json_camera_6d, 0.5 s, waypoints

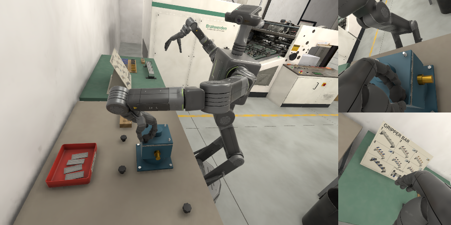R 34 -488 1268, -13 83 54, -99 -12 -5, 96, tips 15 -12 123, 21 106 124, 4 106 125, -13 107 122, -28 104 102. L -96 102 672, -13 83 54, -75 28 -60, 27, tips 16 -25 124, 24 -67 125, 6 -67 125, -10 -43 56, -22 -41 51. Base. Camera 641, 13 -83 -54
{"right": {"position": [0.034, -0.488, 1.268], "rotation": [-0.022, 0.543, -0.839, -0.992, -0.120, -0.051], "gripper": 0.096, "thumb": [0.015, -0.012, 0.123], "index": [0.021, 0.106, 0.124], "middle": [0.004, 0.106, 0.125], "ring": [-0.013, 0.107, 0.122], "little": [-0.028, 0.104, 0.102]}, "left": {"position": [-0.096, 0.102, 0.672], "rotation": [0.650, 0.486, -0.584, -0.749, 0.277, -0.602], "gripper": 0.027, "thumb": [0.016, -0.025, 0.124], "index": [0.024, -0.067, 0.125], "middle": [0.006, -0.067, 0.125], "ring": [-0.010, -0.043, 0.056], "little": [-0.022, -0.041, 0.051]}, "base": [0.000, 0.000, 0.000]}

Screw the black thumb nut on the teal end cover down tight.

{"right": {"position": [0.034, -0.488, 1.267], "rotation": [-0.022, 0.544, -0.839, -0.991, -0.121, -0.052], "gripper": 0.096, "thumb": [0.015, -0.012, 0.123], "index": [0.021, 0.106, 0.124], "middle": [0.004, 0.106, 0.125], "ring": [-0.013, 0.107, 0.122], "little": [-0.028, 0.104, 0.102]}, "left": {"position": [-0.095, 0.103, 0.672], "rotation": [0.991, 0.121, 0.049, -0.025, 0.543, -0.839], "gripper": 0.037, "thumb": [0.014, -0.020, 0.125], "index": [0.024, -0.072, 0.125], "middle": [0.006, -0.072, 0.125], "ring": [-0.010, -0.041, 0.062], "little": [-0.021, -0.039, 0.056]}, "base": [0.000, 0.000, 0.000]}
